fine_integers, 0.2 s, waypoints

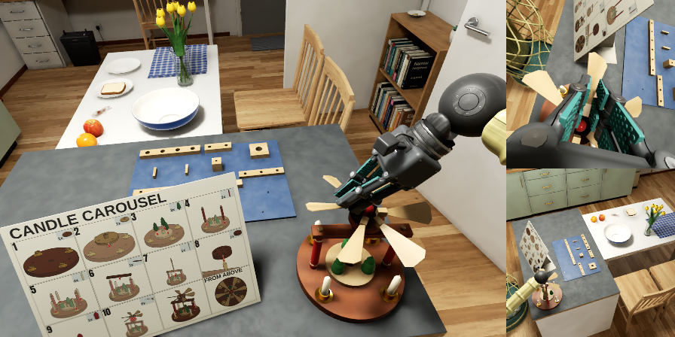R 521 -404 264, 4 59 -81, 100 -6 0, 11. Base. Camera 158 -214 698, 73 -3 -69, -8 -100 -4
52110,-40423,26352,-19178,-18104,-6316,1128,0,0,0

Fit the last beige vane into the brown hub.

52160,-40351,25960,-19179,-18102,-6312,878,-2,8,1
